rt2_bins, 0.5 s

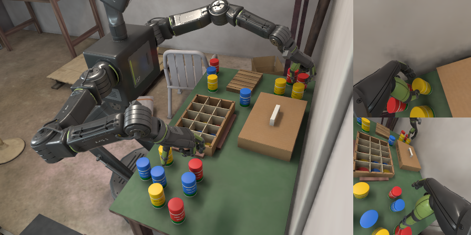R 451 -361 182, 0 0 -100, 65 76 0, 96, tips 15 -12 123, 24 105 124, 6 106 125, -10 40 67, -22 39 60. L 709 263 103, 0 0 -100, -96 -26 -1, 36, tips 15 -21 124, 24 -72 126, 6 -72 125, -10 -40 66, -22 -39 59. Base. Camera 750 -857 821, -39 65 -65, 89 44 -10

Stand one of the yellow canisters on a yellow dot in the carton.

0 124 147 126 128 128 130 54 128 140 129 128 115 129 128 117 128 128 128 128 128 128 128 128 128 128 128 128 128 158 128 128 128 128 128 128 128 128 128 128 128 128 128 128 128 128 128 128
